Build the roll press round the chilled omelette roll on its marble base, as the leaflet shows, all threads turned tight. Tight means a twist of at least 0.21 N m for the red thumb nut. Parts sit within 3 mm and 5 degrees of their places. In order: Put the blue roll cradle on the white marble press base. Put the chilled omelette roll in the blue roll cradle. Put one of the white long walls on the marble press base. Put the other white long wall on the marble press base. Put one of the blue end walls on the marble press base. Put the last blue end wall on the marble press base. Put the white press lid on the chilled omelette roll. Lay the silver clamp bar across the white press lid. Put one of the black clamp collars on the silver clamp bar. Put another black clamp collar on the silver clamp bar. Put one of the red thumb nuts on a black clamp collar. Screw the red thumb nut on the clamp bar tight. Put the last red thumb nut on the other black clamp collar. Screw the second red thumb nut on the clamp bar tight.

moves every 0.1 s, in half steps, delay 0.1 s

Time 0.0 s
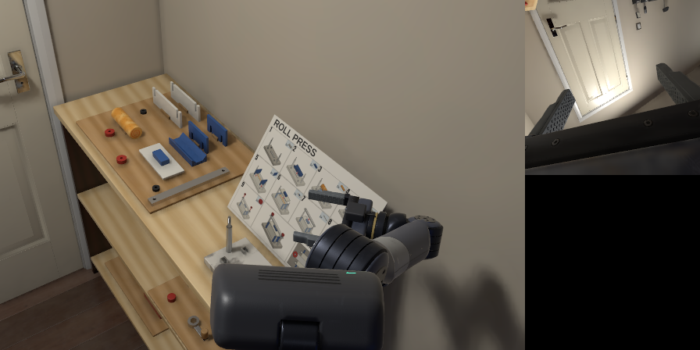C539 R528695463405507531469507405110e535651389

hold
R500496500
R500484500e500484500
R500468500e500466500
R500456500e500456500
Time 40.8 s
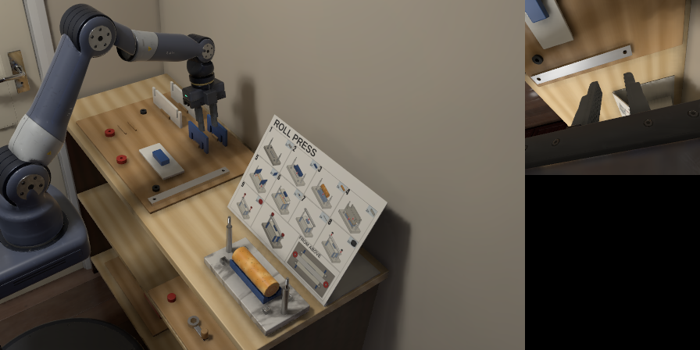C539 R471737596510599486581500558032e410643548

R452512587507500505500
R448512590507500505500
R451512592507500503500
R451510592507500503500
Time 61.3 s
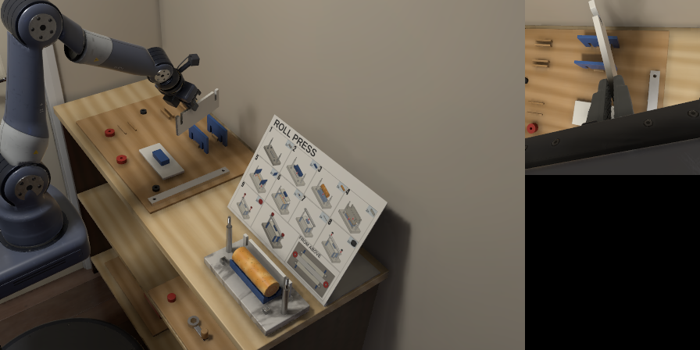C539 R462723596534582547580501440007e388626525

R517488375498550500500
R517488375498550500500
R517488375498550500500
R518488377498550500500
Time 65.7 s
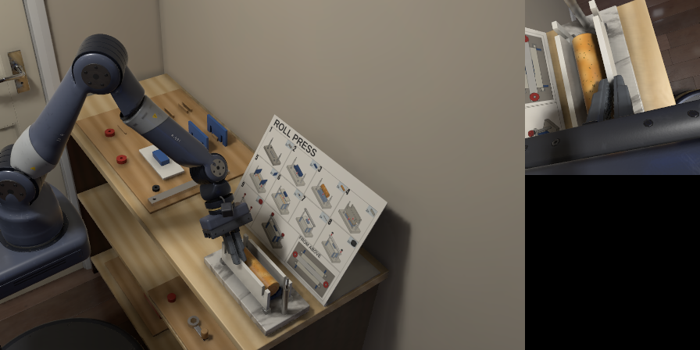C539 R498756483533582453418501442007e425642510

R498508500
R500508500
R500506500
R500506500
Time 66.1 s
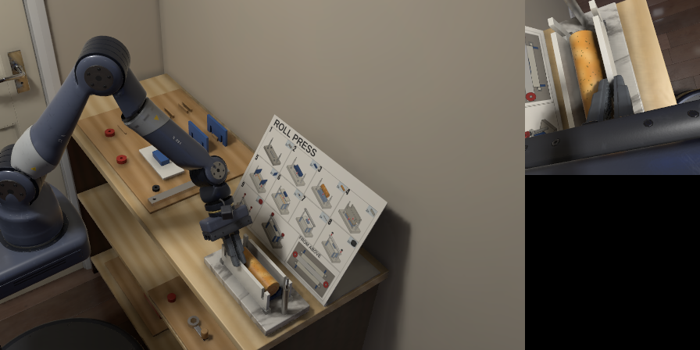C539 R498758483533582453418500442007e426643510

R498504498
R498504500
hold
R500498500
R498498500
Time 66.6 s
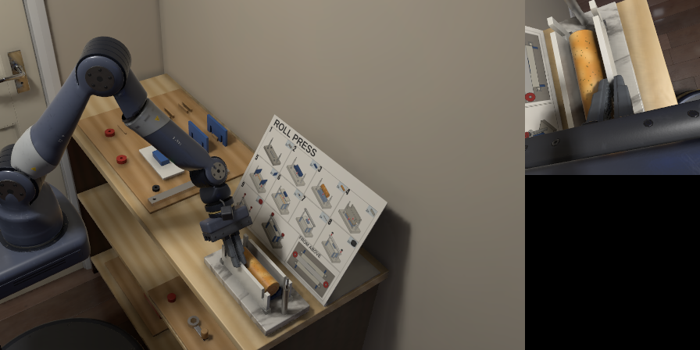C539 R498759483534582453418501442007e427643510

hold
hold
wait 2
R498500498500500500510
hold
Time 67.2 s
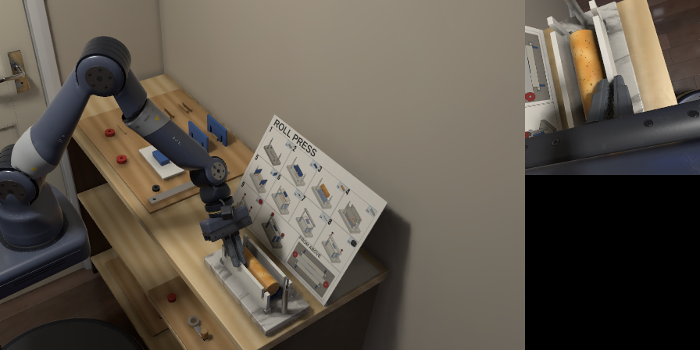C539 R498759484533582453418501442007e427643510

hold
hold
R500498500
R498480500
R498458500
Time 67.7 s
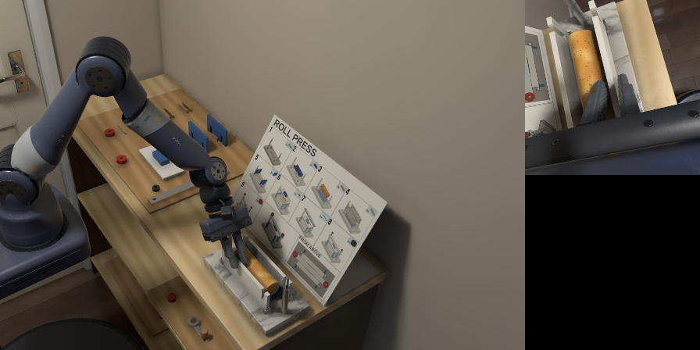C539 R498759483533582453418500442017e427643510

R497444507502500502500
R494436515
R490438536505500503500
R484442560507500505513
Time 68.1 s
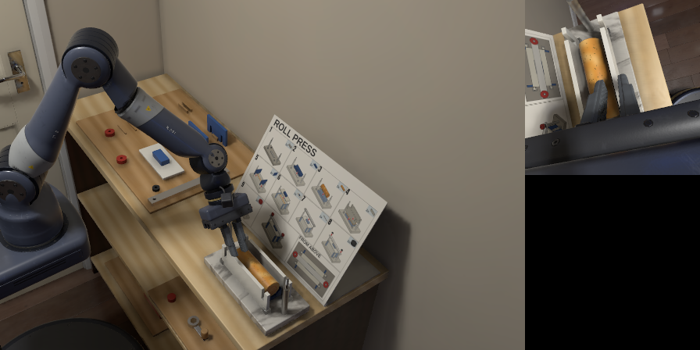C539 R497748485533583454418500442017e419638510

R481444576509500507500
R478446583509500507500
R477450589510502509500
R477456589512502508500
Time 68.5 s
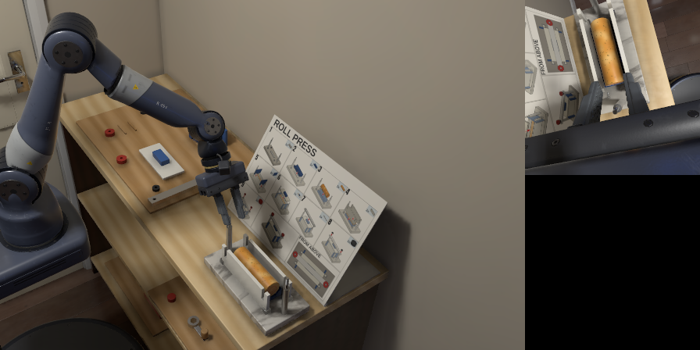C539 R493735501529586459418501442030e410633515

R476464595512500508500
R474474598512500508500
R474488600512500508500
R474498600511500506500
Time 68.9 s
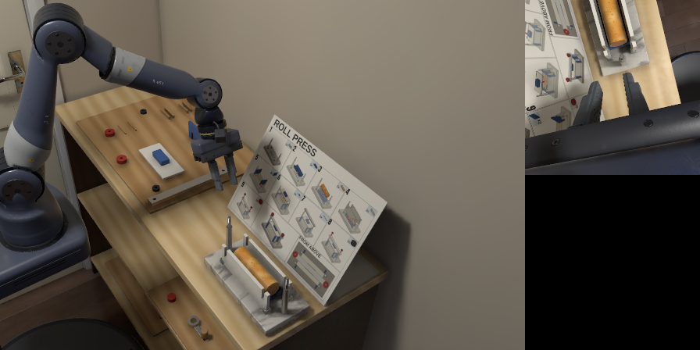C539 R488727521524591466418500443030e404631520

R474508600509500507500
R475514602510500509500
R474520600512500508500
R474520600511500506500
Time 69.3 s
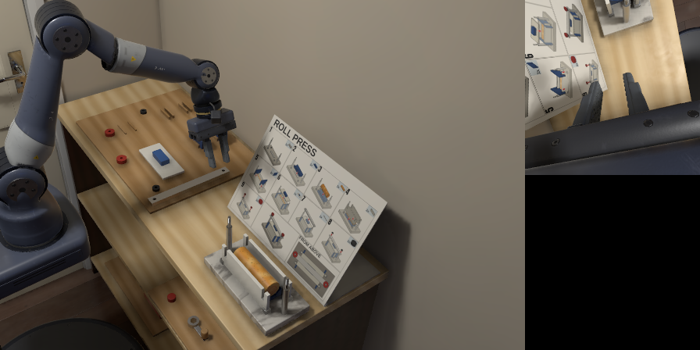C539 R482729544519594473418500442030e405632526

R474520598511500506500
R474520600512500508500
R475520602512500508500
R474520600509500507500
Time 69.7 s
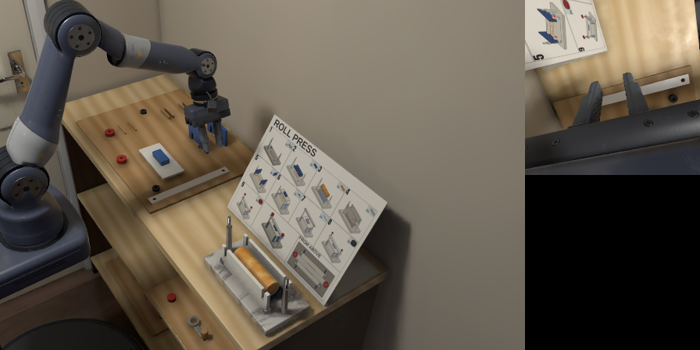C539 R477733566514597480418500442030e407635535

R474518598509500507500
R472518600512500508500
R474518600511500506500
R474520598511500506500
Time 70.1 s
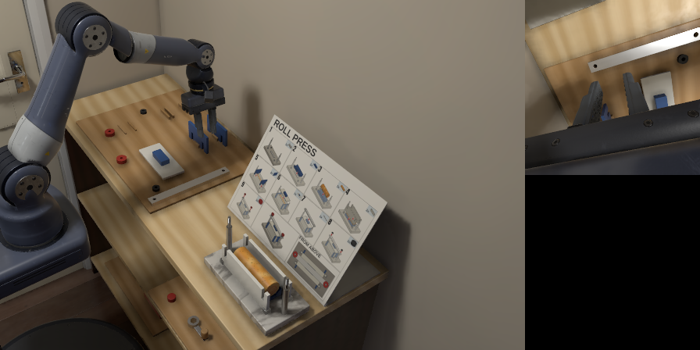C539 R471737588508599487418500443030e410641545

R474520598512500508500
R474518598512500508500
R476516595511500506500
R477516589511500504500
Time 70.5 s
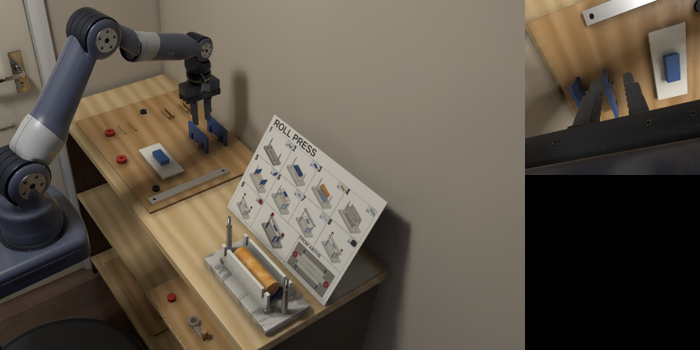C539 R466742610503600495418499443030e412648556

R483524568509500505500
R489532540
R494524515
hold
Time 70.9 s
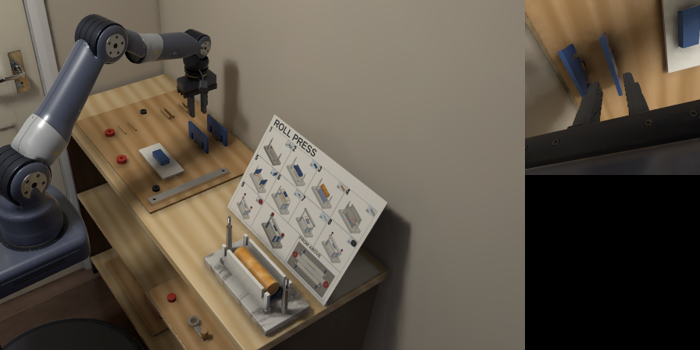C539 R462747625500600500418500443030e413656564

hold
hold
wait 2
R499498496
hold
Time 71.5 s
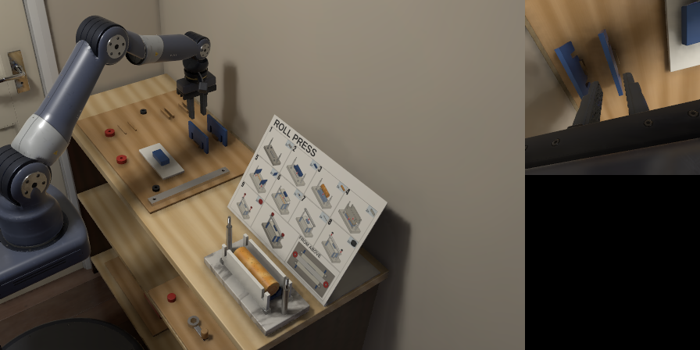C539 R462749626500600500418500443030e413657564

R501496496
hold
R499498496
hold
R498504498
R498518498
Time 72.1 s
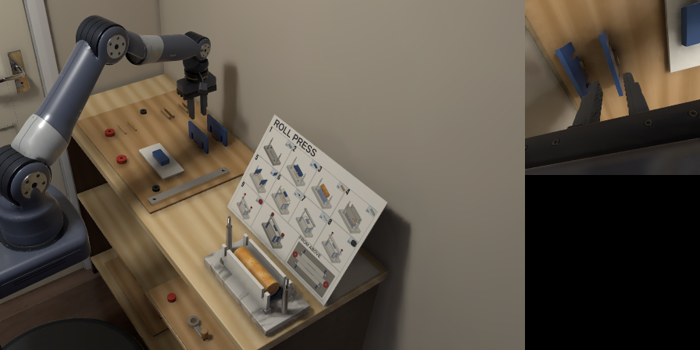C539 R462748626500600500418500443030e413656564

R499534496500498500500
R499540496
R500540498
R498534498
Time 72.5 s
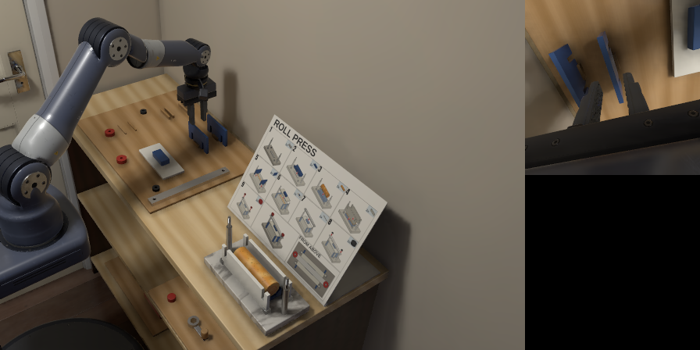C539 R462755625500600500419500442030e414659566

R498528498
R500520498
R500512498
R499504496
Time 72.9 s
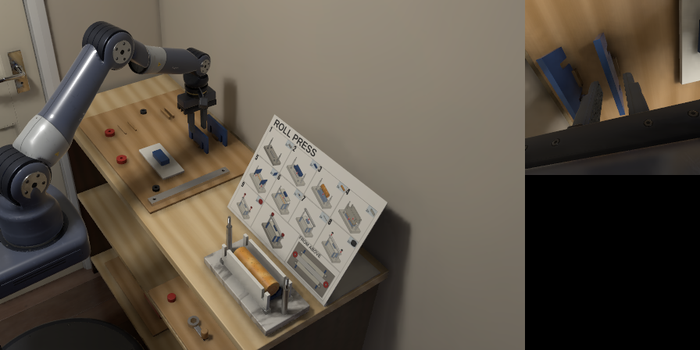C539 R462762626500600500419500442030e415662567

hold
hold
R500498498502500500470
hold
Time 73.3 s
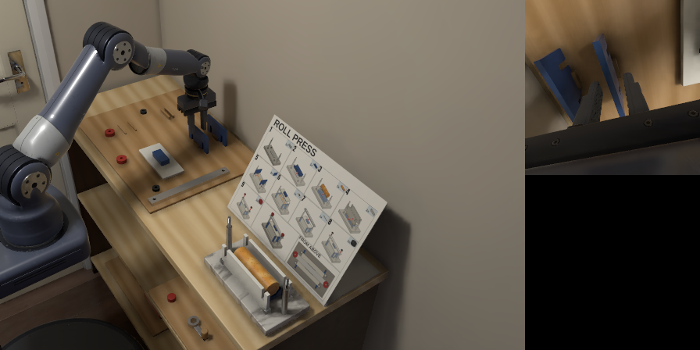C539 R461762625500600500419500442030e415662567

hold
hold
hold
R500498498
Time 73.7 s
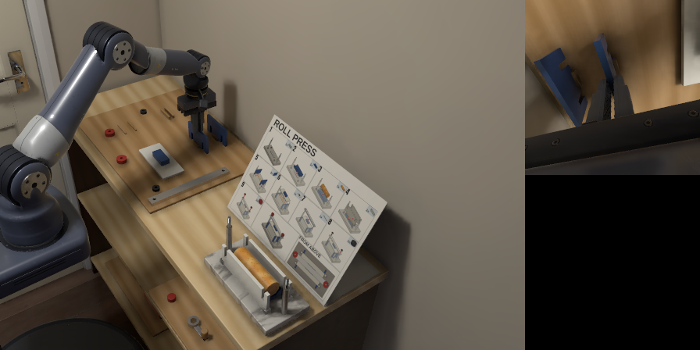C539 R461762625500600501419500442007e415662567

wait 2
R501476492
R503454481500496500500
R510452450500486500500
R517464420498478500500
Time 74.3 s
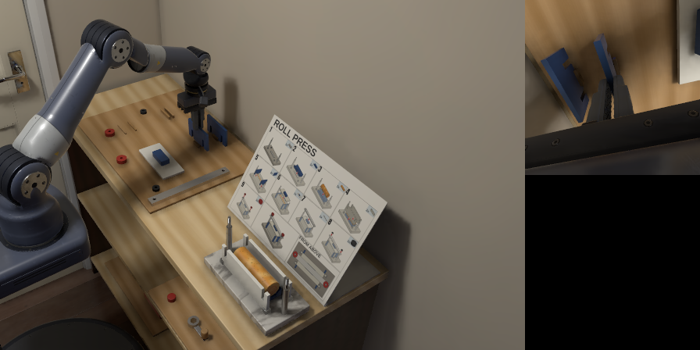C539 R462758624500600501419501441007e415659565

R522468403500476500500
R523466399500474500500
R521466397498474500500
R521468397498474500500
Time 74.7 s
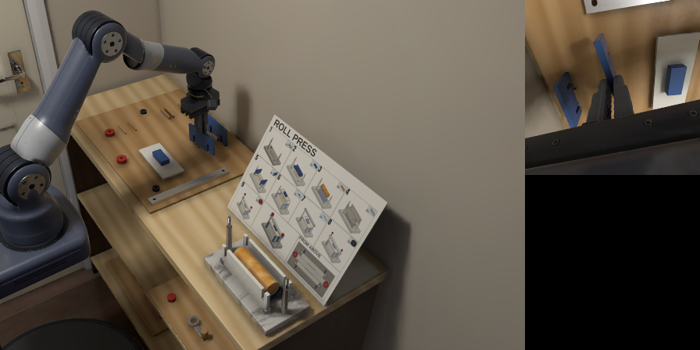C539 R466750605500600501431501427007e414648553

R521468399500472500500
R523466395500472500500
R523468397498474500500
R521468399498474500500
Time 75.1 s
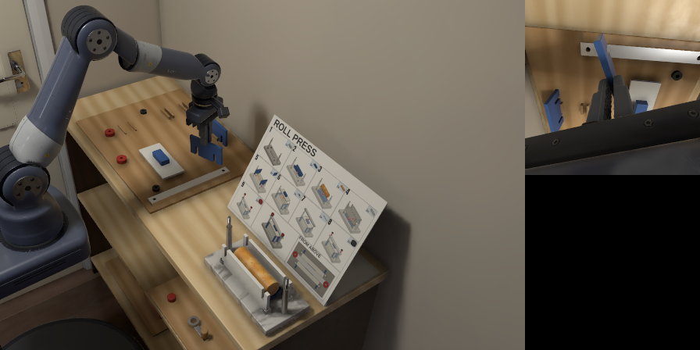C539 R472743582500600501448501415007e412640540

R523468397498472500500
R523468397500472500500
R523468397500472500500
R521466397498472500500
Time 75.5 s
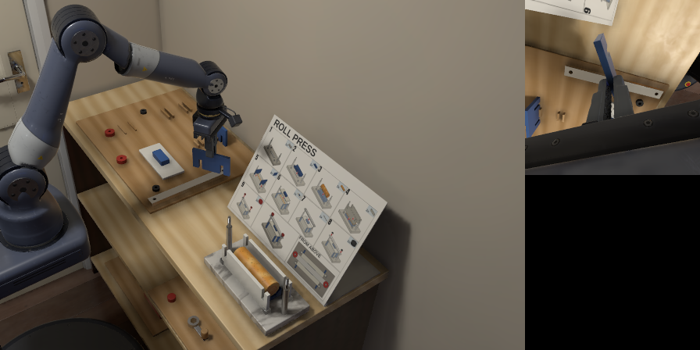C539 R477737560500600501466501406007e410635528

R521468399498474500500
R523468397498474500500
R523468399498472498500
R523468399500472500500
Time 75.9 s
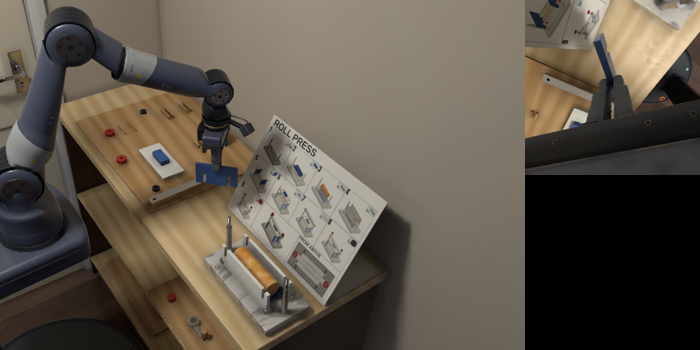C539 R482730538500600501486501401007e409633519

R523470399500472500500
R527474398498472500500
R534482399498472498500
R538492402500472500500
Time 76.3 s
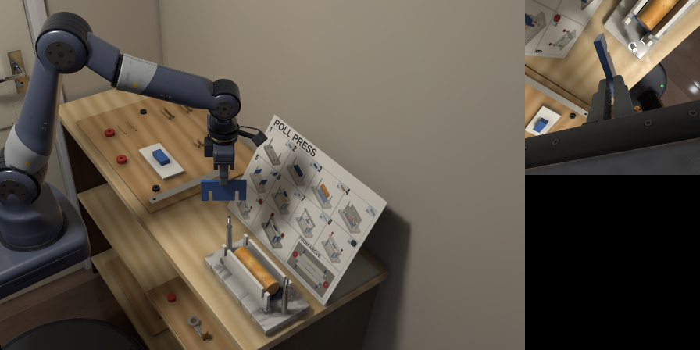C539 R487723516500600501508501400007e409632511

R546504403500470500500
R553512406500470500500
R556524411498472498500
R559530417498472498500
